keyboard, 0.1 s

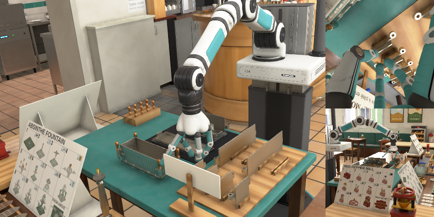R 57 540 946, 3 100 -2, 72 -3 -69, 19, tips 0 -18 146, 113 -37 129, 10 14 147, -10 15 147, -113 -37 129. Base. Camera 1497, -3 37 93, 100 9 0

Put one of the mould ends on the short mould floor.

> f5
